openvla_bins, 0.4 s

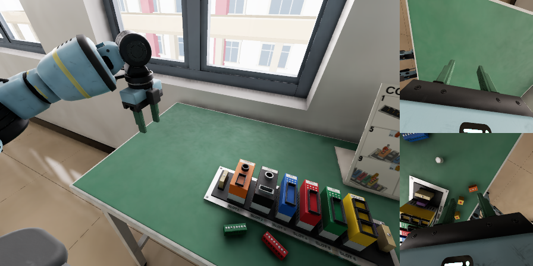R 413 246 213, -1 80 60, 20 59 -79, 50. L -153 -30 522, 0 80 60, 43 -55 72, 53. Base. Camera 437, 0 -80 -60

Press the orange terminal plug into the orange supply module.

131 139 120 129 124 125 116 128 128 128 128 128 128 123 128 128 128
